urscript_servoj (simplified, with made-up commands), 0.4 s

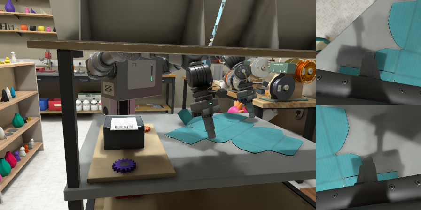R joints 111 10 -127 58 -57 19 -38, 744 -202 32, 34 1 -94, 3 -100 0, 0. L joints 111 8 -127 61 -58 18 -30, 732 172 32, 34 1 -94, 3 -100 0, 0. Torso joints 613. Base. Camera 1087 -806 289, -69 69 -23, 70 71 3
right: servoj([1.9293, 0.1813, -2.2229, 1.0185, -0.9938, 0.3379, -0.6648])
right: rq_move(255)
left: servoj([1.9451, 0.1334, -2.2189, 1.0689, -1.0107, 0.3118, -0.5253])
left: rq_move(255)
set_torso([0.613])
set_base([0.000, 0.000, 0.0000])

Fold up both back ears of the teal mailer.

right: servoj([1.9040, 0.1807, -2.2220, 1.0182, -0.9789, 0.3192, -0.6594])
left: servoj([1.9199, 0.1254, -2.2191, 1.0653, -0.9990, 0.2933, -0.5172])
set_base([0.000, 0.000, 0.0003])
